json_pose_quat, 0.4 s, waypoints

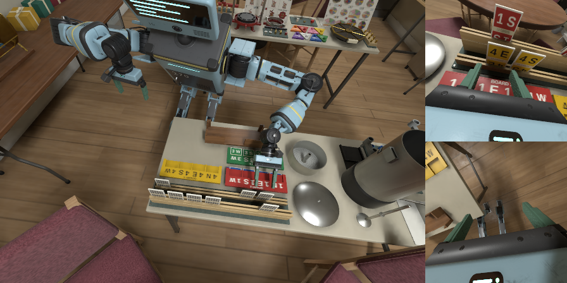R 409 -140 242, 0 0 -100, 0 -100 0, 110. L 547 508 67, 85 17 -50, 19 -98 0, 62. Base. Camera 923 343 833, -55 -12 -83, -30 95 6
{"right": {"position": [0.409, -0.140, 0.242], "rotation": [0.000, -1.000, 0.000, 0.000], "gripper": 0.110}, "left": {"position": [0.547, 0.508, 0.067], "rotation": [0.049, -0.862, -0.084, -0.497], "gripper": 0.062}, "base": [0.000, 0.000, 0.000]}

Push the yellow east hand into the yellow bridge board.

{"left": {"position": [0.586, 0.515, 0.045]}}
